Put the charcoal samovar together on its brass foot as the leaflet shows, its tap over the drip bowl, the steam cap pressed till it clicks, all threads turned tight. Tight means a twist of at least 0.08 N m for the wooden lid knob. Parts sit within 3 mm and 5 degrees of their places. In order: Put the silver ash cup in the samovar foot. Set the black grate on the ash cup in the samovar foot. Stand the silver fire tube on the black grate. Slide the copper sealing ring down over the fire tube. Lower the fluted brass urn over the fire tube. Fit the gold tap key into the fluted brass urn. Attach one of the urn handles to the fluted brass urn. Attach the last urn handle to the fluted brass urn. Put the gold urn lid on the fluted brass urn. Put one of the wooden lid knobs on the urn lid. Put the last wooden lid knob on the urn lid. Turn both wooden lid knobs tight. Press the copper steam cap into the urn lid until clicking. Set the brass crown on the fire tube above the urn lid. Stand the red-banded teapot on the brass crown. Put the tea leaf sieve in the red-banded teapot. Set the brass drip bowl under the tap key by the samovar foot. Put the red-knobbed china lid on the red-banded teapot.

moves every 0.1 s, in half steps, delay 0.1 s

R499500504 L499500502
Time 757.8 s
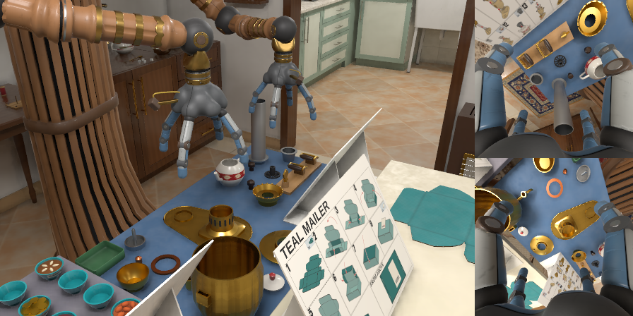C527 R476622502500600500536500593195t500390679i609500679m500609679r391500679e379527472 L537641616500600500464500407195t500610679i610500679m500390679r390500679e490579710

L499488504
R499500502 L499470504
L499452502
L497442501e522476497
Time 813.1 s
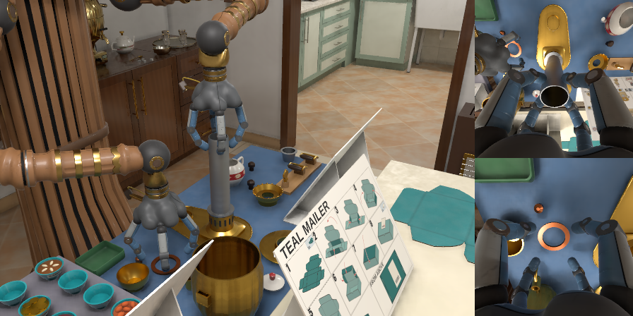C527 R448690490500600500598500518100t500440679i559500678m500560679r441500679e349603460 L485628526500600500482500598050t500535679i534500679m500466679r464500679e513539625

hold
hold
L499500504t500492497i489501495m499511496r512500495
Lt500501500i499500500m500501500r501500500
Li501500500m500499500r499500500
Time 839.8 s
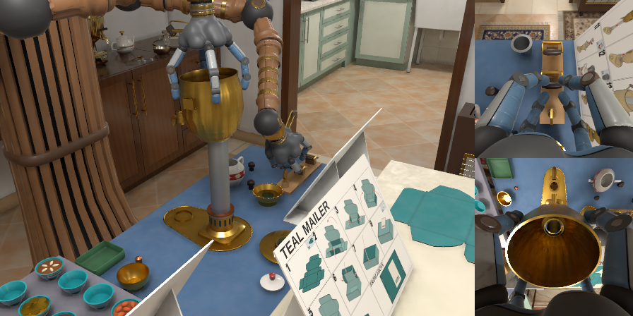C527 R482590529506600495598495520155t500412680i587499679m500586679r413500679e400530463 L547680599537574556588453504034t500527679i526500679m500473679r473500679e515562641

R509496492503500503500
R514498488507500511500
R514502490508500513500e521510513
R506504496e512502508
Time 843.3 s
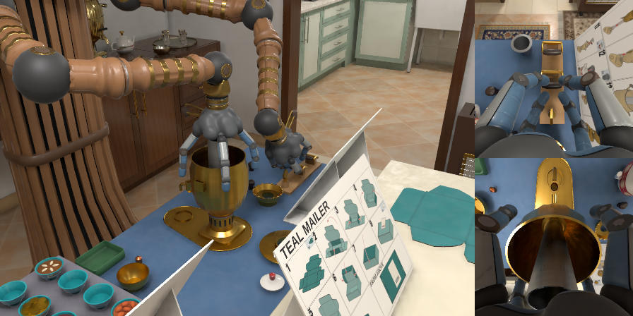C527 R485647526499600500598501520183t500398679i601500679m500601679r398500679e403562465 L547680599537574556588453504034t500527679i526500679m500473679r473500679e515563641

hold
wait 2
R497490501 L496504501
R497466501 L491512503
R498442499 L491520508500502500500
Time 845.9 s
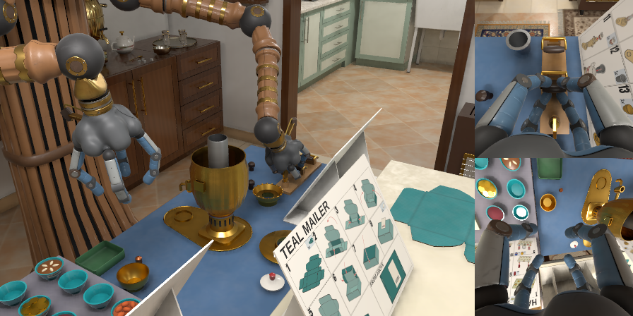C527 R439617456511598517597486518083t500444679i544500679m500546679r453500679e324555444 L548688603538574555588453504024t500522679i521501678m499479678r478499678e514569643

R438502419503502497500t500513500i488500500m500488500r512500500e455504509
R446500432503500497500t500513500i488500500m500488500r512500500e468502507
R461500452503500499500t500513500i488500500m500487500r513500500 Lm503509495r510504495
R477500474t500513500i488500500m500487500r513500500
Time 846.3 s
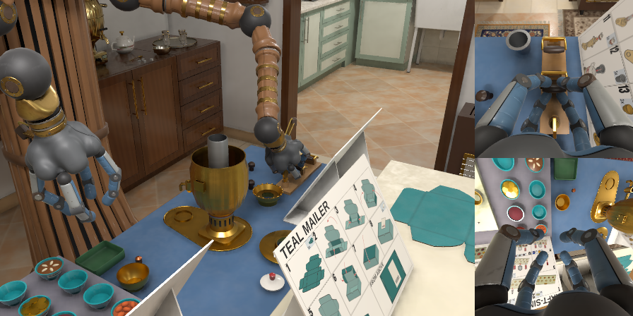C527 R424617435514597521597482517049t500462679i529500679m500531679r469500679e313556447 L548688603538574555588453503024t500522679i521501678m499479678r478499678e514569643

R490500491t500513500i494500500m500492500r511500500
Rt500513499i494500499m500493499r507500499
Rt500503499i495500498m500495498r505500498
Rt500504497i490500495m500489495r510500495 Li491496495r510505495
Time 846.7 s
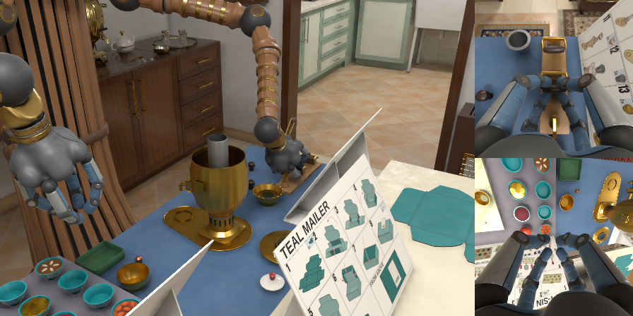C527 R421617431514597522597482516021t500478679i519500679m500519679r482500680e311557447 L548688603538574555588453503024t500522679i521501678m499479678r478499678e514569644

Rt500503500i499500500m500499500r501500500
Rt500504499i498500499m500498499r502500499
Rt500505499i496501498m500496498r504500498
Rt500500501i503501501m500502501r498500501 Lm504509496
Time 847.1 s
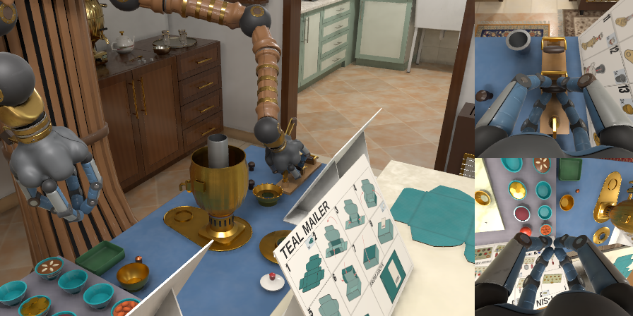C527 R421617431514597521597482516012t500482678i513499677m500514677r487500677e311557447 L548688603538574555588453503024t500522679i521501678m499479678r478499678e514569643

R501500504t500499500i501500500m500501500r500500501
R503498505t500502499i497500498m500497498r503500498
Rt500500501i502500502m500502502r498500502 Lt500491495r510506495
R499500504t500501500i500500501m500499500r501500499
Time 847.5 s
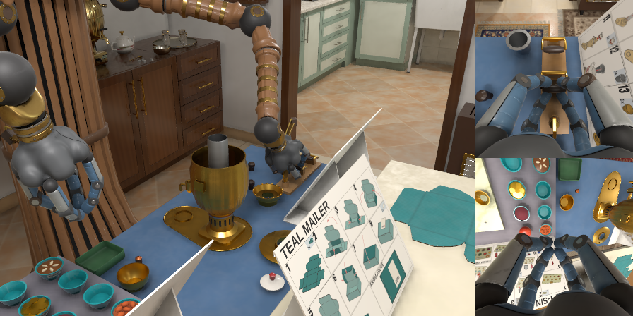C527 R422617432514597521597482516009t500484677i513500676m500513676r488500677e311557447 L548688602538574555588453503024t500522679i521501678m499479678r478499678e514569643

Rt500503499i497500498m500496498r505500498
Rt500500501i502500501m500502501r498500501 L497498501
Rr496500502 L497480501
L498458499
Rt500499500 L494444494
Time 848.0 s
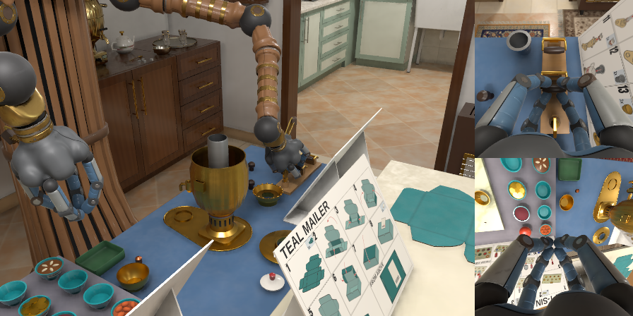C527 R422617432514597521597482516010t500485679i515500678m500515678r486500678e311557447 L548686603538574555588453503024t500522678i521501678m499478678r478500678e515568644

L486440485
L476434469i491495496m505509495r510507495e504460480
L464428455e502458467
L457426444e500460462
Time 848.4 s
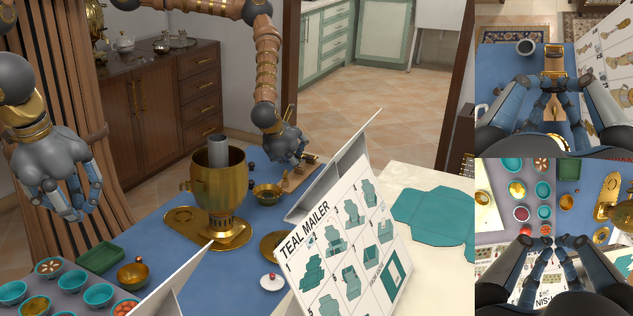C527 R421617432514597521597482516013t500484679i516500679m500516679r484500679e311557447 L544673598538575555588453503024t500522678i521501678m499478678r478499678e516559645

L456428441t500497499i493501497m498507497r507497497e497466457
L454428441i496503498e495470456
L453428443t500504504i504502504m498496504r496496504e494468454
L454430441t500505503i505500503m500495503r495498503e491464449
